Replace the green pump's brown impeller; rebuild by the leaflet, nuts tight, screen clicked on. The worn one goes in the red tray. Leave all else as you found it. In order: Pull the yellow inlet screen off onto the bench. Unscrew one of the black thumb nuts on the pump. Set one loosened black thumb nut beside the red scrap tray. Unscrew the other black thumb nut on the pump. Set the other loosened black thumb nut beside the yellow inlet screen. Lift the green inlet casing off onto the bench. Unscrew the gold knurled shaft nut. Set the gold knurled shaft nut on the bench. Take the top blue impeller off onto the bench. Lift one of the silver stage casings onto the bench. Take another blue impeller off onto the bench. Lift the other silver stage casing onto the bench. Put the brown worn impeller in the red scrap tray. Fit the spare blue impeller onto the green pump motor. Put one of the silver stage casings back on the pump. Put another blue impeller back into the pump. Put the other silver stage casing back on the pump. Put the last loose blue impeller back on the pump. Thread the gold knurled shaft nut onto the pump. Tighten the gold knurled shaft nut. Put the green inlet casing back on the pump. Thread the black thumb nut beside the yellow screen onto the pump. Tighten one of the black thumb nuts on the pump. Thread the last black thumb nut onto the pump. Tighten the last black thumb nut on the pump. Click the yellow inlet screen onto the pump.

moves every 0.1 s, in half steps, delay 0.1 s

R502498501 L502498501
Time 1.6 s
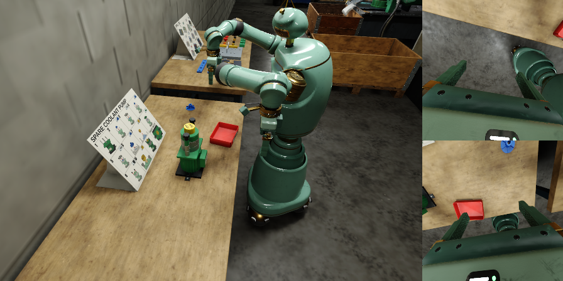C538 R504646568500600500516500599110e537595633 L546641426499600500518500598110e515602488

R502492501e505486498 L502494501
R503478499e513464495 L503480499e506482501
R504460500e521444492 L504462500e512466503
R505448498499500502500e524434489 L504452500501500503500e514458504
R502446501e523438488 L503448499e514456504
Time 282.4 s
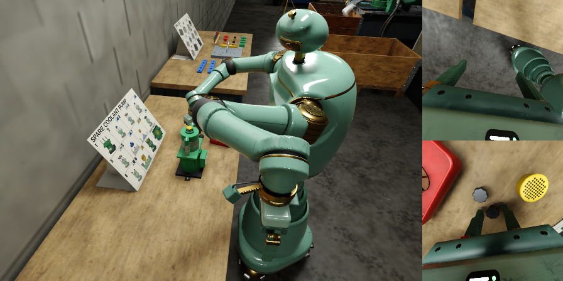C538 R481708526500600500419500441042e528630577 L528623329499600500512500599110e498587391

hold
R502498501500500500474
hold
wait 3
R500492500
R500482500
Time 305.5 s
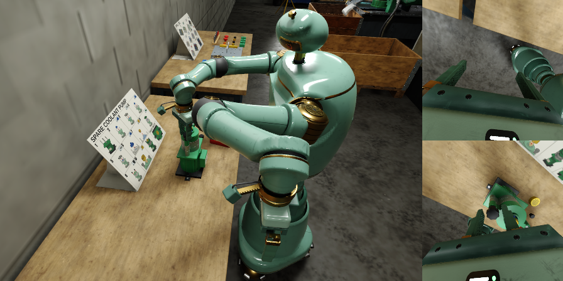C538 R476654451500600500441500581039e508606516 L528623328499600500512500599110e498587391

R500498500500428500500
R502498501500402500500e501490503
R502498501500390500500
R502498501500384500500
R500498500500382500500
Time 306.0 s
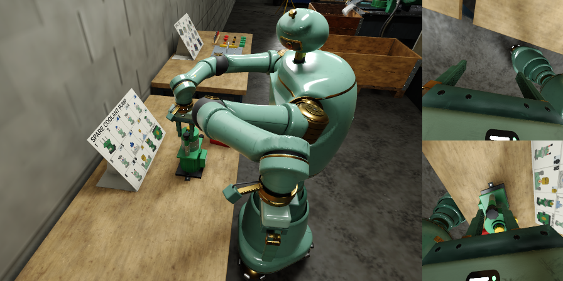C538 R476654452500600500401500515039e508603516 L528623328499600500512500599110e498587391

R499498502500382500500
R502500501500382500500
R502498501500382500500
R502498501500382500500
R500498500500382500500
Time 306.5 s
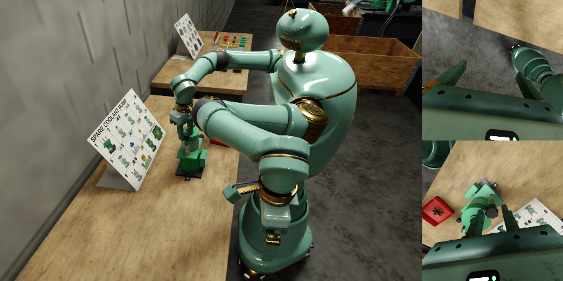C538 R476654452500600500444500417039e508598516 L528623328499600500512500599110e498587391

R500498500500382500500
R502498501500382500500
R502500501500382500500e501494503
R502498501500382500500
R500498500500382500500
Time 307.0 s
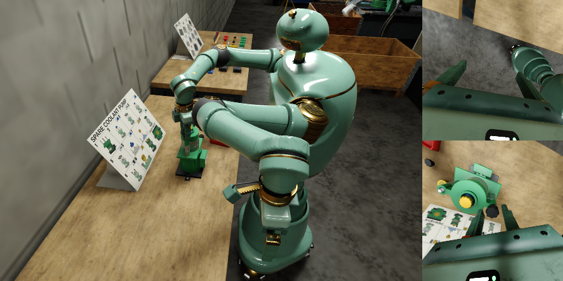C538 R476654452500600500551500414039e508595516 L528623328499600500512500599110e498587391

R500498500500382500500
R502500501500382500500
R502500501500382500500
R502498501500382500500
R502498501500382500500
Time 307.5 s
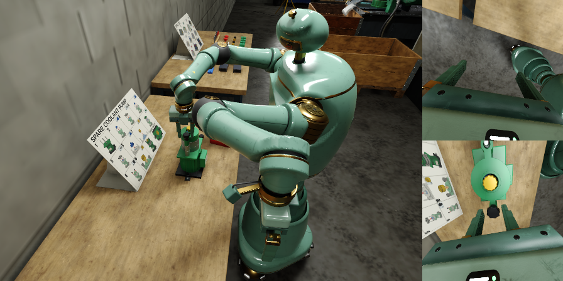C538 R476654452500600500600500508039e509592516 L527623328499600500512500599110e498587391

R502498501500384500500
R500498500500382500500
R500500500500382500500
R502500501500382500500
R502498501500386500500
